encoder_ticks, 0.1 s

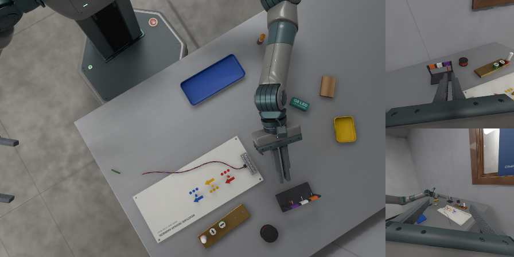R joints -11 37 64 126 -62 81 -16, 392 -452 1109, 72 69 -7, 65 -70 -30, 128. L joints 55 29 -58 92 -155 52 41, 836 101 899, 81 -30 -51, -34 -94 1, 11. Torso joints 674. Base. Camera 653 -109 1892, -10 8 -99, 61 80 0
1923,2464,2776,3477,1343,2971,1869,128,2669,2376,1384,3100,282,2641,2511,11,674,0,0,2048

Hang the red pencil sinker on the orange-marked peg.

1923,2463,2776,3476,1343,2972,1868,128,2657,2317,1382,3002,204,2626,2548,11,675,0,0,2048
